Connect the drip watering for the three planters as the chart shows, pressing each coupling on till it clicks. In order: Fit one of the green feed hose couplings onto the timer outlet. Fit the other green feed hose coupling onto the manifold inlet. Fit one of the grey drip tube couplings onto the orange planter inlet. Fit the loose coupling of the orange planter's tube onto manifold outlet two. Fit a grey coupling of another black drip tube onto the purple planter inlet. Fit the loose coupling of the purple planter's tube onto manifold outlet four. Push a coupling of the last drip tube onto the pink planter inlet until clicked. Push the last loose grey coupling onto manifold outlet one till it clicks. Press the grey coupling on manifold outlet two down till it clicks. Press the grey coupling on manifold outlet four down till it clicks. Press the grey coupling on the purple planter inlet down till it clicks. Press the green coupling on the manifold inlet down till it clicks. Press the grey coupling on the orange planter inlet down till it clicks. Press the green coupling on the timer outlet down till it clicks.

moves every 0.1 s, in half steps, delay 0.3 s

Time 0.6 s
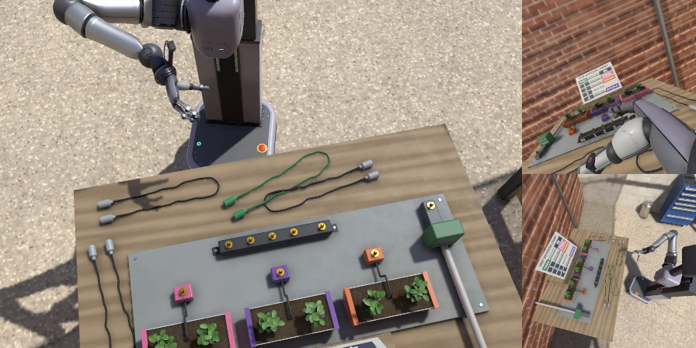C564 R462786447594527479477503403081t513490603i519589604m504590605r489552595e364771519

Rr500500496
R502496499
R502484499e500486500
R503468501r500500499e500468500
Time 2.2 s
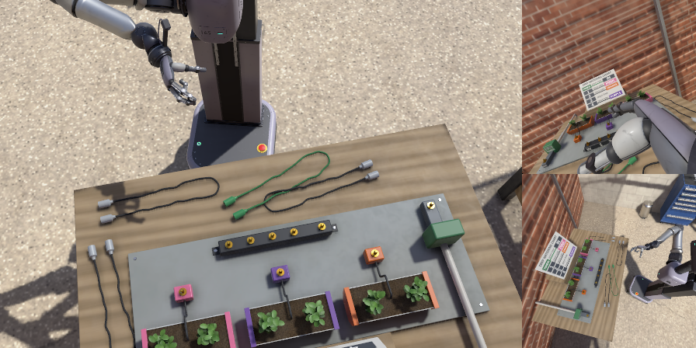C564 R462764447594527479477503403081t513489603i520589604m505590605r491534556e364750520

hold
hold
hold
hold
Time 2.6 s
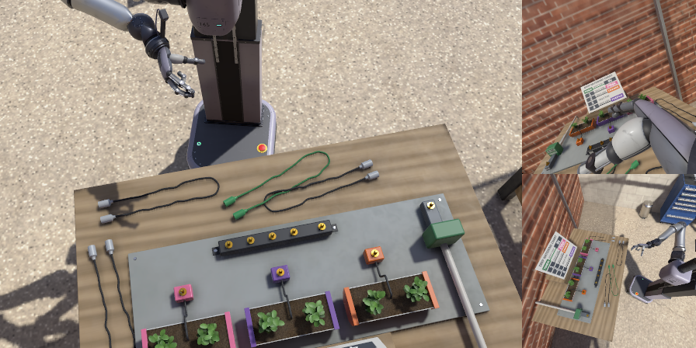C564 R462756447594527479477503403081t513489603i520589604m505590605r491534556e364742520

R504498499
hold
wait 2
R499502496499500503500
R493510488497500510500
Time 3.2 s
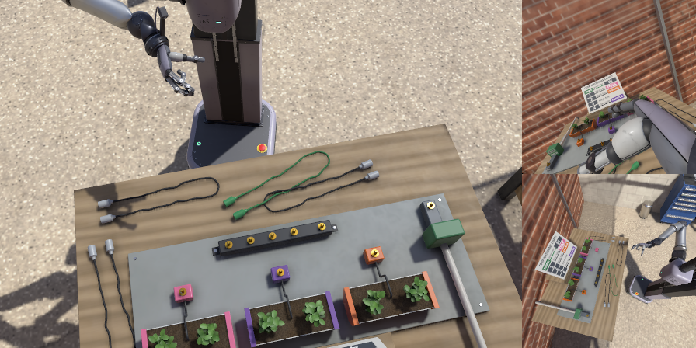C564 R462755447594527479477503403081t513489603i520589604m505590605r491534556e364740519

R483522477494502517500
R471536464491502527500e501500497
R458550452489502538500e502500495
R444564442486502548500e504498494
R428578433486500559500e504496494
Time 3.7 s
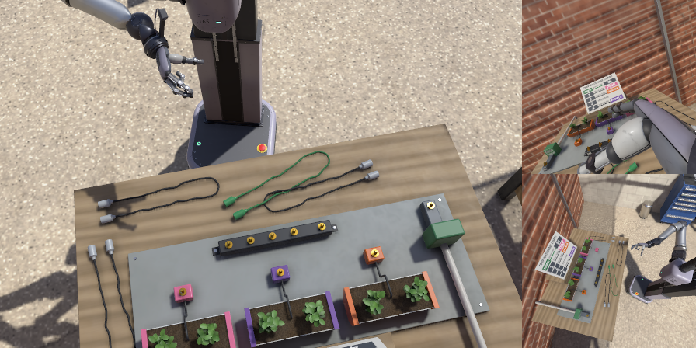C564 R461756446593530478477501403081t513489603i520589604m505590605r491534556e364740519

R411592429485500568500e504494494
R393602427484498577500e504494494
R375612430484494583500e506492493
R358618436485490591500e506492493
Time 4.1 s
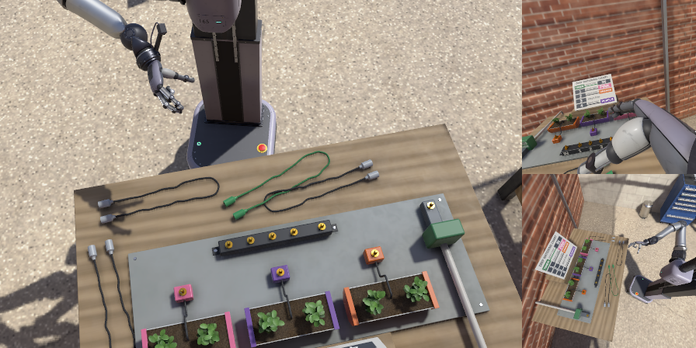C564 R453766438584548475477489403081t513489603i520589604m505590605r491534556e364740518

R340620445489488594500e506492493
R327620457493484599500e506490493
R316614467495482600500e505490496
R311604480499480599500e505490496
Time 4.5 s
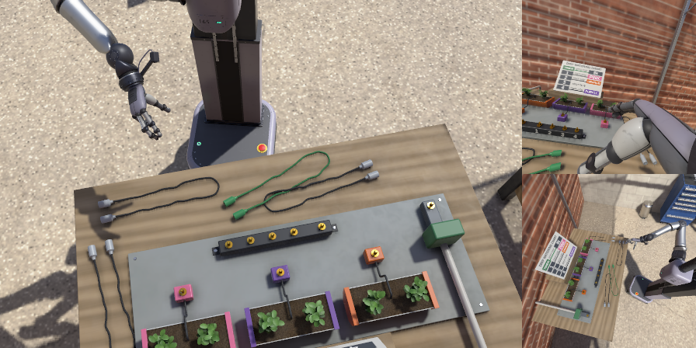C564 R435783427560575471487474404081t513489603i520589604m505590605r491534556e365739517

R308592491503478597500e506488498
R311578503505478592500e504490499
R321564512509478586500e504492499
R336548519510478577500e503492501
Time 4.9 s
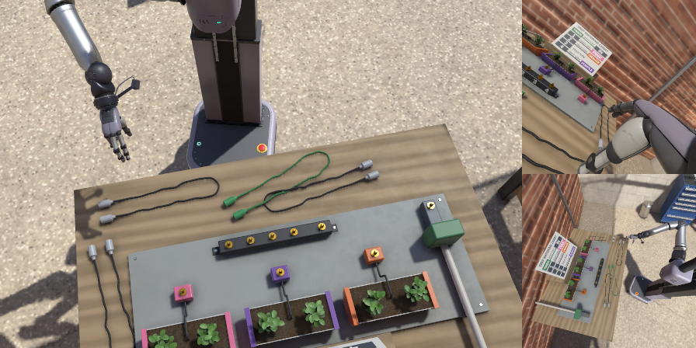C564 R406801421519594472510470405081t513489603i520589604m505590605r491534556e365738517

R354536521511480569500e503494501
R377526521511482558500e503494501
R405516519509486546500e502496499
R431510516508490533500e502496499
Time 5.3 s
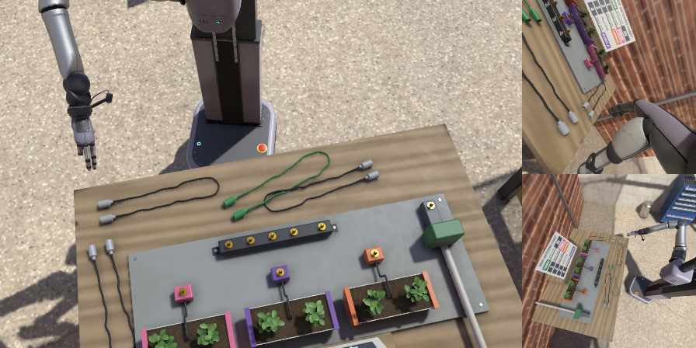C564 R377813422478594475532482407081t513489603i520589604m505590605r491534556e366736516

R459504511e502498499
hold
hold
R500498500499500503500
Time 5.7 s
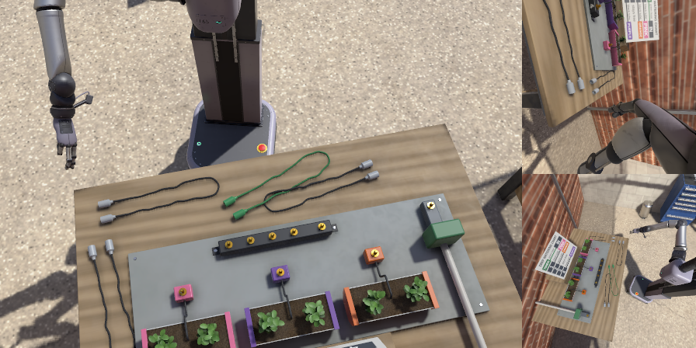C564 R360816424456587476543497410081t513489603i520589604m505590605r491534556e366736516

hold
hold
hold
B500502500
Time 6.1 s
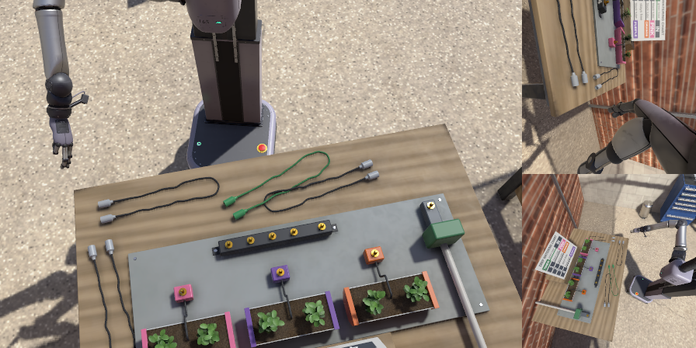C564 R357816425453585477544500410081t513489603i520589604m505590605r491534556e366735517

B500508501
B501518502
B502528504
B502537505
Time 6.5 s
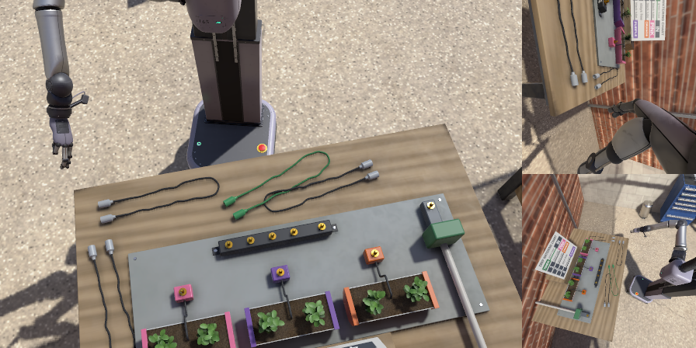C564 R357816425453585477544500410081t513489603i520589604m505590605r491534556e366736517

B502546506
B502553507
B502560508
B503565509
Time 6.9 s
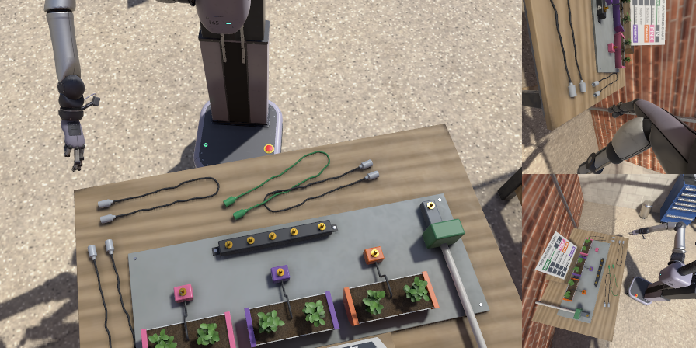C564 R368816423453585476545499410081t513489603i520589604m505590605r491534556e376736515

B503569509
B503572510
B503574510
B503574510
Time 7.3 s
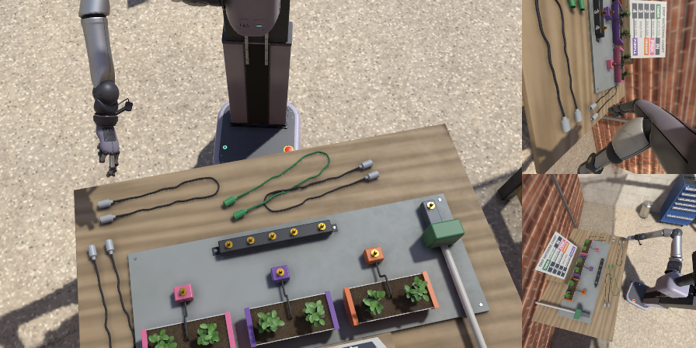C564 R395816418453585475546499411081t513489603i520589604m505590605r491534556e401736510

B503572510
B503570509
B503566509
B503561508
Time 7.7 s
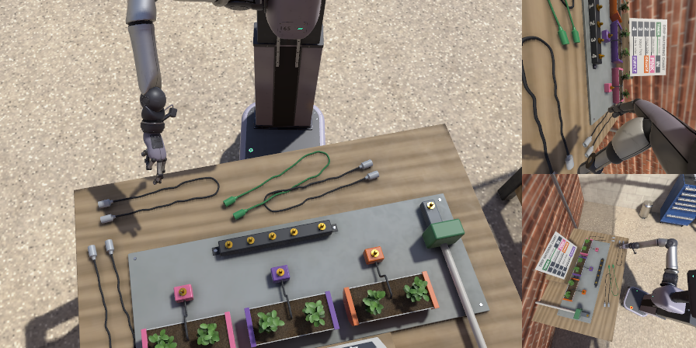C564 R429816412454585474549500413081t513489603i520589604m505590605r491534556e432736504

B502555508
B502548506
B502540505
B502531504
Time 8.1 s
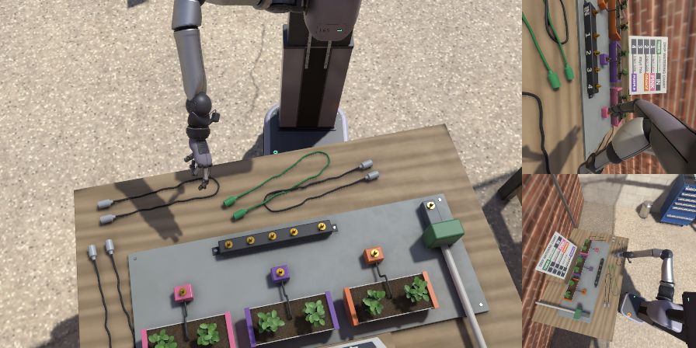C564 R460816408455585473551500414081t513489603i520589604m505590605r491534556e460736500

B501521503
B500511502
hold
hold
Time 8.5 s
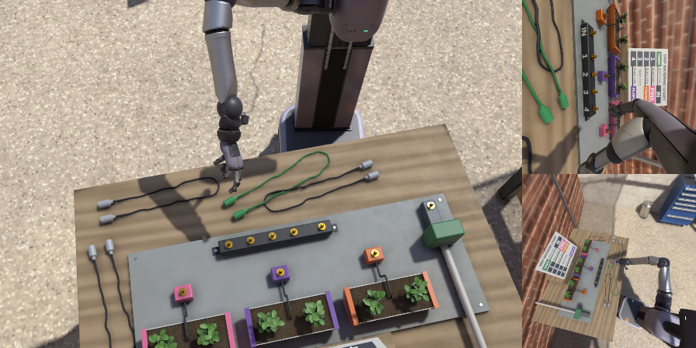C564 R479816406455585472552500415081t513489603i520589604m505590605r491534556e478736498

hold
hold
hold
R504518500t500504501i500494501m500496500
